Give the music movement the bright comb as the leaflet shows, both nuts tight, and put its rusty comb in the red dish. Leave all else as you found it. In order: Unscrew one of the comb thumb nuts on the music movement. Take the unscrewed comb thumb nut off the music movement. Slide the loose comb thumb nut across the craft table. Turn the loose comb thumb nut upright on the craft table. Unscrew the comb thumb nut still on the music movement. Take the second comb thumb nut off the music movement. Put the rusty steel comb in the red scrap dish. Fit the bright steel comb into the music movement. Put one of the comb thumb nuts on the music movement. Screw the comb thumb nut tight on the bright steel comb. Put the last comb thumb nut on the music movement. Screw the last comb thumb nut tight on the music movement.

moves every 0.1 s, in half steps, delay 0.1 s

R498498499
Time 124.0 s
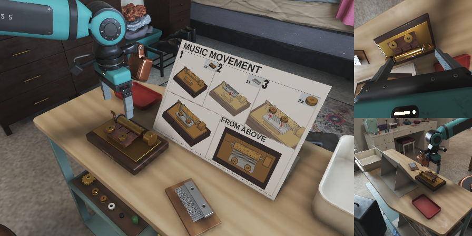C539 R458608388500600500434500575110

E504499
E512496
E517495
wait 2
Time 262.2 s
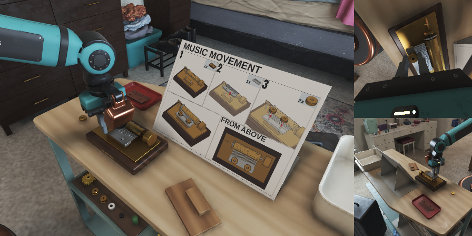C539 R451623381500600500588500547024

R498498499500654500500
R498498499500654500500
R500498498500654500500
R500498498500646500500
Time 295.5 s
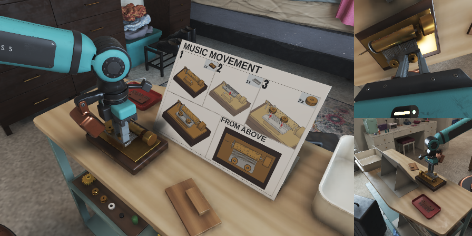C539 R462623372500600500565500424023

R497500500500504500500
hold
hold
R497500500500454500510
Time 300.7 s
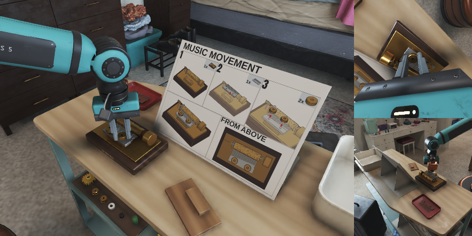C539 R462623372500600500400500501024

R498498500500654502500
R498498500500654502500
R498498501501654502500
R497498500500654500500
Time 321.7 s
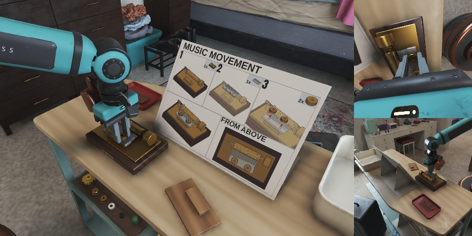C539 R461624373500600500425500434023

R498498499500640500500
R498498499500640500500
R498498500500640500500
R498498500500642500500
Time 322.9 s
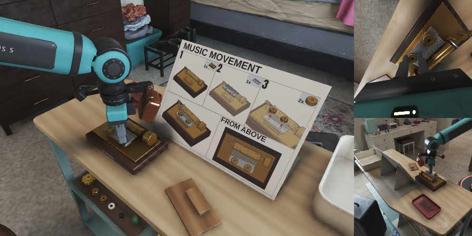C539 R462624373501600500490500599023

R496498500500642502500
R496498501501642502500
R496498500500642500500
R496498501500640500500
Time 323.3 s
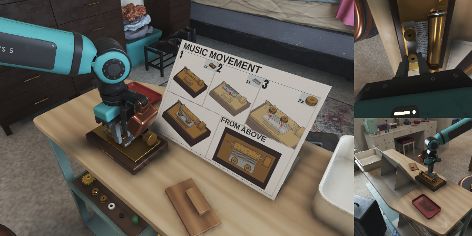C539 R462624372500600500562500579023

R496498502500638500500
R497498501500634500500
R497498501502626501500
R498498502502616500500
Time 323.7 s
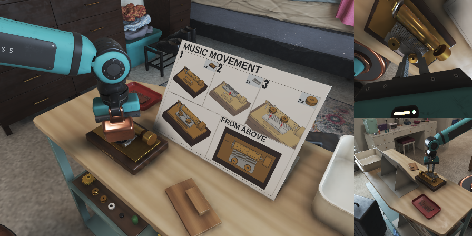C539 R462624372500600500599500515023

R498498502500606500500
R498498502500596500500
R498498501501584502500
R497496499501560502500
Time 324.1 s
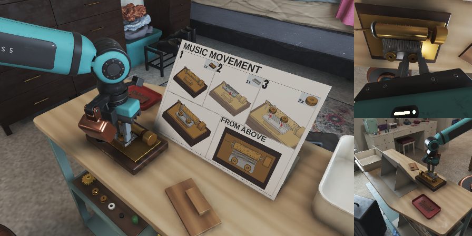C539 R462624373501600500590499457024

hold
R497496500500516500500
hold
hold
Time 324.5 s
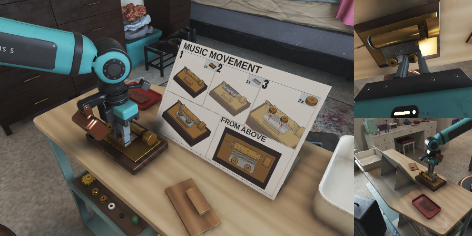C539 R462624373500600500577500436024

hold
R497496500500514500500
R497496500500524500500
R497496500500524500500
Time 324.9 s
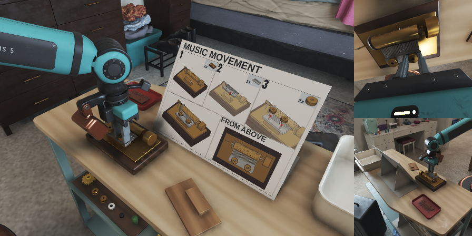C539 R462624373500600500575500433024

hold
R497498500500508500500
hold
hold
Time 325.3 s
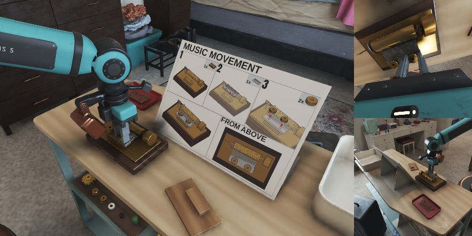C539 R462624373500600500569500427024

hold
R497498500500502500516
hold
hold
hold
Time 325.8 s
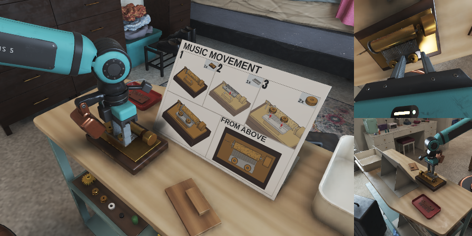C539 R461624373500600500568500427040

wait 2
R497480500
R497460500
R490428496
R477404490500500500534
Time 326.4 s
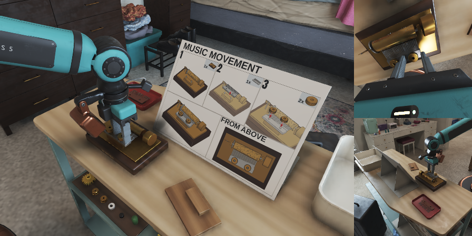C539 R461622373500600500568500427040

R454394476
R431394466501500499540
R413404458500500500529
R409414457500500500522
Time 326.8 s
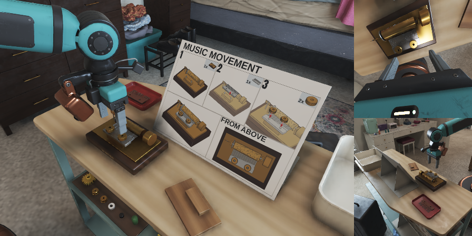C539 R454605369500600500568500427098

R421432462
R439450471
R462470482
hold
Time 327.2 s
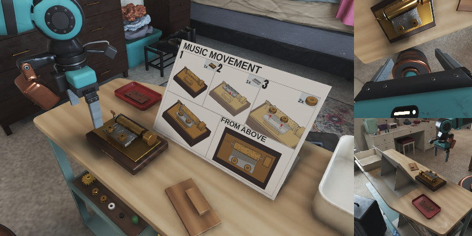C539 R443595363500600500568500427110

R490492496
hold
hold
hold
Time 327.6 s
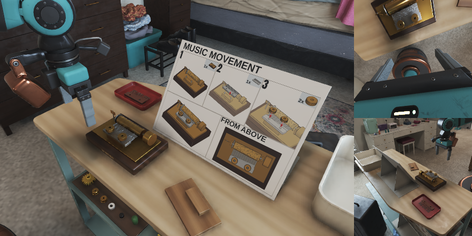C539 R441594363500600500568500427110

hold
hold
hold
hold
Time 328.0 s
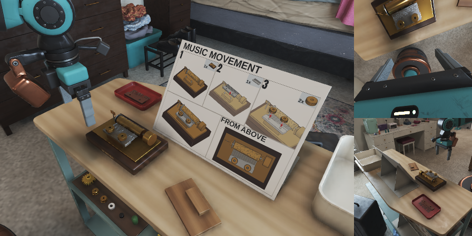C539 R441594363500600500568500427110

hold
hold
hold
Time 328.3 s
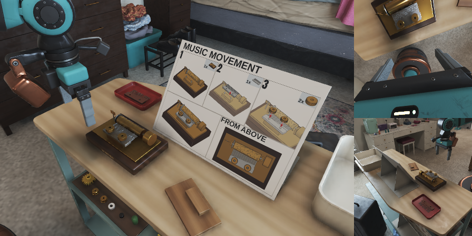C539 R441594363500600500568500427110

R499498499
done
